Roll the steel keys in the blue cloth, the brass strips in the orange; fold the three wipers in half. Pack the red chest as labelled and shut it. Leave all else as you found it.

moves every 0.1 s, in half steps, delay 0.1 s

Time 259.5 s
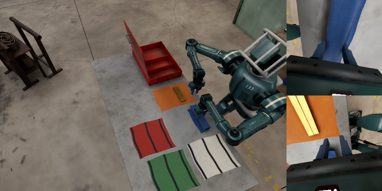C551 R592808495500600500594500533030e589751570 L598821448500600500406500467044e620762377

L509510503
L508510503
L506508502
L504506501
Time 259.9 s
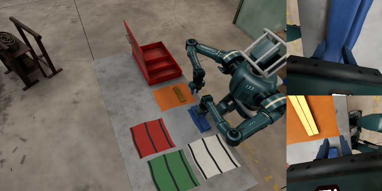C551 R592808495500600500594500533030e589751570 L599824449500600500406500467044e620764377

L504504501
L504504501
hold
hold
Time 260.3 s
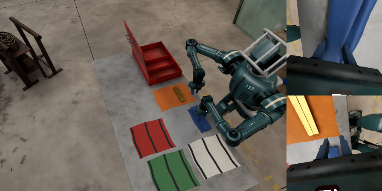C551 R592808495500600500594500533030e589751570 L600826449500600500406500467044e620765378

hold
hold
L500496500500500500490
L500502500500500500510
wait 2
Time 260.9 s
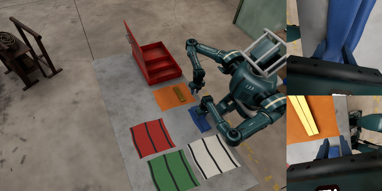C551 R592808495500600500594500533030e589751570 L600826449500600500406500467054e620765378

hold
hold
L501502496
L503500492
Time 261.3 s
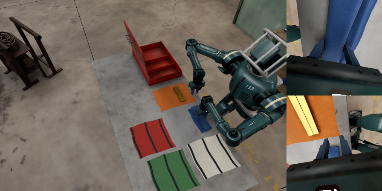C551 R592808495500600500594500533030e589751570 L600826449500600500406500467054e620765377

L504500489
L505500487
L504500489
L503500492
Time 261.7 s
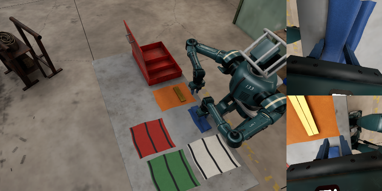C551 R592808495500600500594500533030e589751570 L601826446500600500406500467054e622765375

L501500496
hold
hold
L500500500500500500460
L500500500500500500460
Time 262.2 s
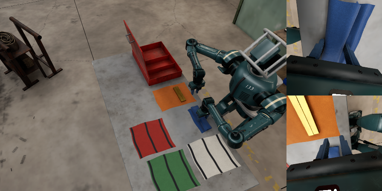C551 R592808495500600500594500533030e589751570 L601826446500600500406500467053e622765374

L500500500500500500460
L500500500500500500490
L500500500500500500490
L500500500500500500490
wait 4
L500496500
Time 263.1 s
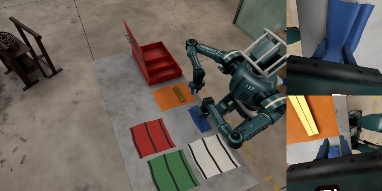C551 R592808495500600500594500533030e589751570 L601826446500600500406500466044e622765374

L500490500
L500488500
L500486500
L501484503
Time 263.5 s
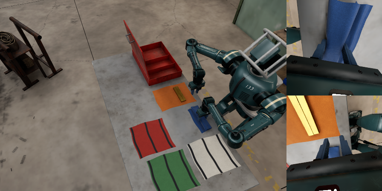C551 R592808495500600500594500533030e589751570 L601824446499600499406499467045e622764374

L502486501
L500488500
L500490500
L500494500500500500490
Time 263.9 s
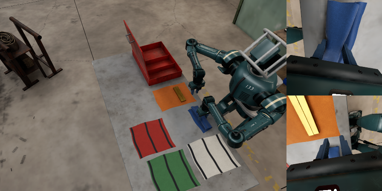C551 R592808495500600500594500533030e589751570 L601823446500600500406500467043e622763374

L500496500500500500490
L499496502502500501490
L499496502502500501490
L500496500
hold
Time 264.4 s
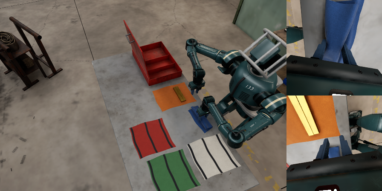C551 R592808495500600500594500533030e589751570 L601823446501600500406501467043e622763374

L500496500499500502500
hold
hold
L500500500
L500504500
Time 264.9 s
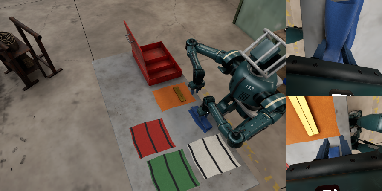C551 R592808495500600500594500533030e589751570 L601823446500600500406500467043e622763374

L500508500
L500508500
L501506498
L501508498
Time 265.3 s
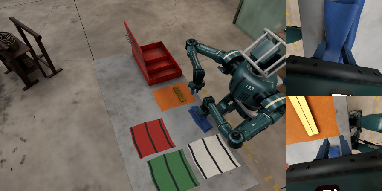C551 R592808495500600500594500533030e589750570 L601824446500600501406500467043e622764374

hold
L503514499498500499513
hold
hold
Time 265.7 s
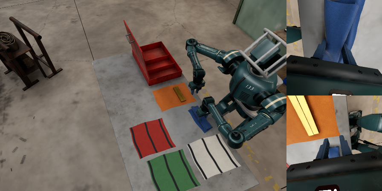C551 R592808495500600500594500533030e589751570 L601826446500600500406500466053e622765374

hold
hold
hold
R492500493500500500495 L500486500
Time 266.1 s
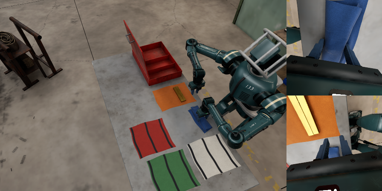C551 R592808495500600500594500533030e589751570 L601826446500600500406500466056e622765374

R484502486500500500490 L500472500
R481506481 L500472500
R482506479498500499496 L500480500500500500489
R483508475491500497500 L500488500
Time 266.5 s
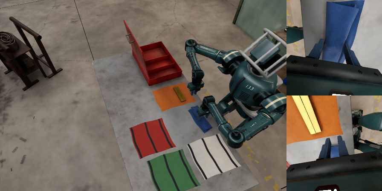C551 R589809492500600500594500533016e586751567 L601821446500600500406500466056e621762374

R484508469481500493496 L499494502500500500480
R483512464476500491500 L501496504
R482514462475500493497 L502496505500500500486e497492503
R483516458475500493500 L502498505e496492505
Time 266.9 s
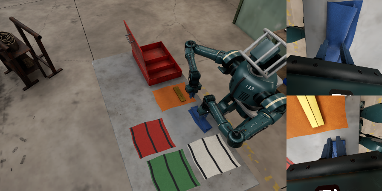C551 R585811483506598484594500533007e587754568 L601820446500600500406500466025e621761375

R485518454476500491500 L504500508500500500486
R484520450476500491500 L504500508
R483522447476500491493 L504498508500502500487
R482524445475500493500 L505498510
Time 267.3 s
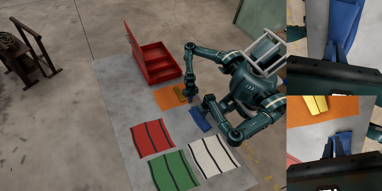C551 R581816472513593466594499533000e586758565 L602819448500600500406500467002e620761376

R483524447477500494500 L505500510
R491514467487502495500
L501500503
R500500500
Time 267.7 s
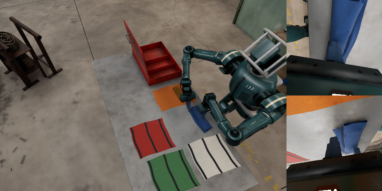C551 R578819465516588456594500533000e585762563 L602819449500600500406500467000e620761377

hold
R500502500
R505508491 L500504500
R510516483 L502508501
